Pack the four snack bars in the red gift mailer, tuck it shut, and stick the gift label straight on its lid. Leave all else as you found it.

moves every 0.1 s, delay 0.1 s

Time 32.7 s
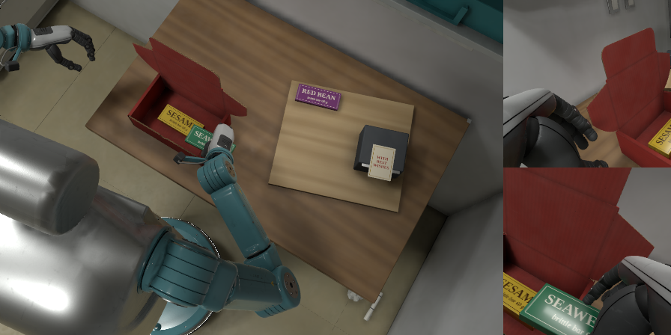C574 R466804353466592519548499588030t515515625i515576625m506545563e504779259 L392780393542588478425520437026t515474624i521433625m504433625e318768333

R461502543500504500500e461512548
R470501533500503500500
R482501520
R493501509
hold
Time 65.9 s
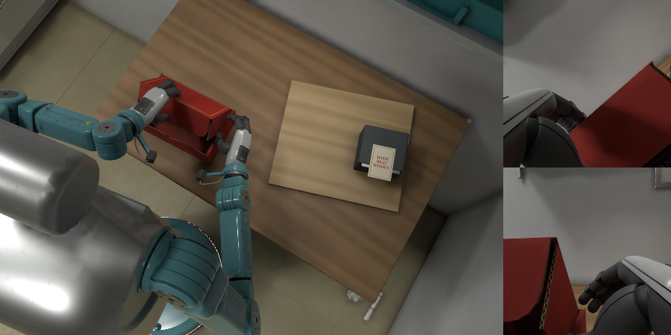C574 R480807359458559569562463569039t515520624i521574626m504574625e490781237 L445792367524589539458545421053t515482624i522414625m504414626e354770353

Rt498496500 L492532486510499498500t501486498i499517499m501513498
L494527489509500497500t502473494i499526497m501516497
L494524488505501498500t504464486i499535493m501521495
Rt496500500 L492520486500502498500t503474490i500531494m501517497
Rt496502500 L490523483493504500500t501491497i500524496m501512498
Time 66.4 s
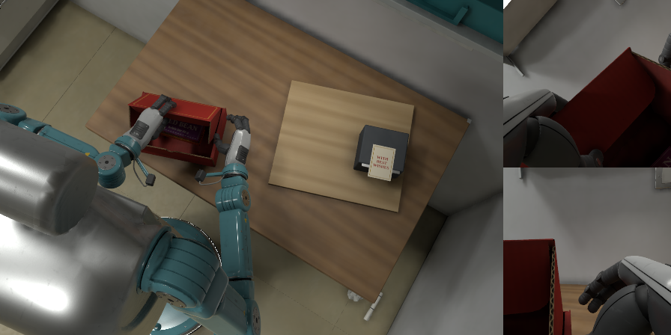C574 R479807359458559569562463570044t517515625i521574626m504574625e490781237 L442799362531579553464561430017t518453616i520419625m504423624e349774347

L490525482488505502500t498509504i501518498m501507499
Rt495505500 L492529485486505502500t497518507i501513499m500504500e486498499
Rt495506500 L493535487486505503500t497519506i501513500m500505500e487497500
Rt495507499 L493538488487505504500t498515504i501515500m500507500e489499498
R501501501500500500500t495508499 L501500501500500500500
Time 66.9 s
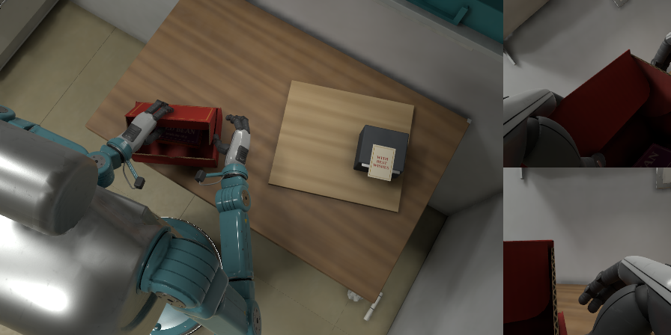C574 R479806358458559568561463570044t516515625i521574626m504574625e490781237 L440801358537584539461552424046t516471623i520408624m503413625e344772348

Rt495509499
L502502501502500499500t500499499i500517500
Rt496504499 Lt500496499i500509500m500502500
Rt502498500
Rt503496500 Lt500493499i500509500
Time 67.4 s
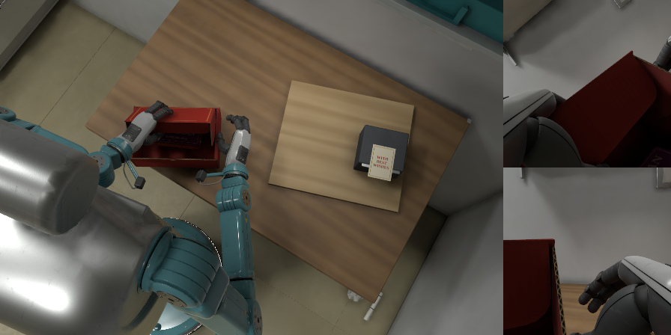C574 R479807358458560568561463570035t512523624i521574626m504574625e490781237 L440800359537583542463555425043t516478624i521417625m504422625e344773347

L500502501498501502500t500495499i500507500
Rt502498500 L499498501494502504500t500499500i500502500m500501500
L499494501490503506500t500501500i500499500m500499500e501490512
R500500500 L499490502487503508500t500502500
L499486502485504509500t499501500
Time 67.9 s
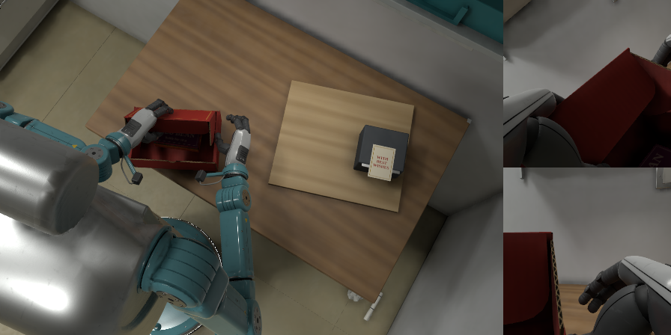C574 R479807359458559568561463570039t515520624i521574626m504574625e490781237 L439798359532590531457543421047t517479624i521415625m504421625e344769351

L499484501484505510500t499501500i500501500m500500499
L498483503484505509500t499502500i500499500m500498500
L499482505485504506500
L498479507485502504500m500498500e502483517
L498476510486499500500e499483515
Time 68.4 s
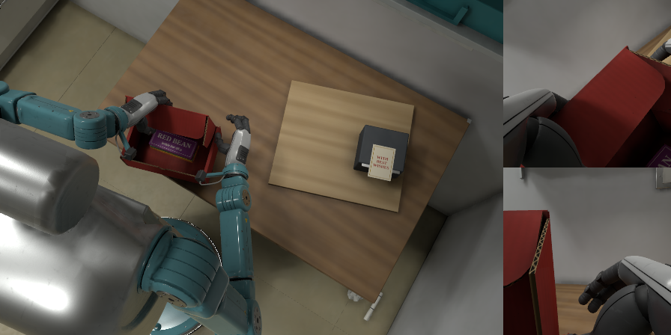C574 R479807359458559568561463570039t515520624i521574626m504574625e490781237 L438789360521598501447512416056t516486624i521412625m503417626e346762359

L498473513487498497500t498500500i500502500m501500500
L496470512488498496500t499494499i500504500m501503499
L494468511490498496500t500485498i500509500m501507499
L493466510491498496500t502472495i500516499m500512498
L492465509492498496500t504461490i499525498m500517497
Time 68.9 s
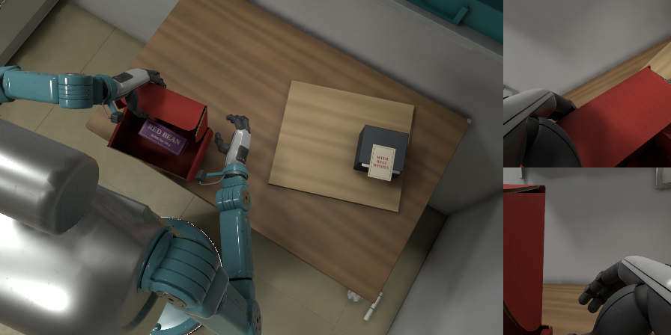C574 R479807359458559568561463570039t515520624i521574626m504574625e490781237 L436773365527595482450498413054t515484624i521413625m504415625e343754365

L489467508493499495500t504464490i499525497m500516497
L482473509493499494500t505468491
L469487511493499492500t505473493i500515499m500506499
L458502512493499491500t505479496i500508500m500501500e433487476
L451511512493499490500t504485498i500504501m500499501
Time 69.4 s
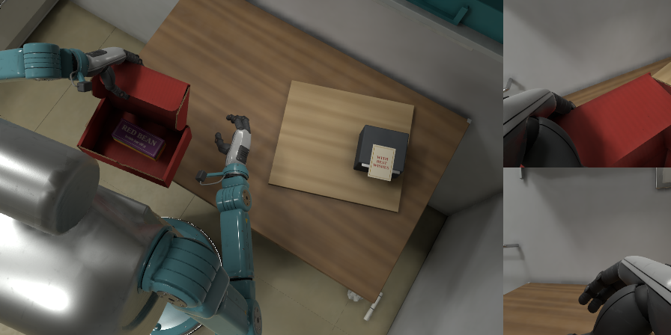C574 R479807359458559568561463570039t515520624i521574626m504574625e490781237 L423763370540587472452494413046t515482624i521419625m504423624e324748361

L452517509494499489500t504490499i500502501m500499501
L461528503496498490500t503491499i500503500
R501500500 L469539497497497491500t503488498i499507500m500505499
R504500500 L475546493498496491500t503480496i499513499m500509498
R507500500499500501500t500499500i500501499m500501500 L480548489499496492500t503470492i499520498m501513497
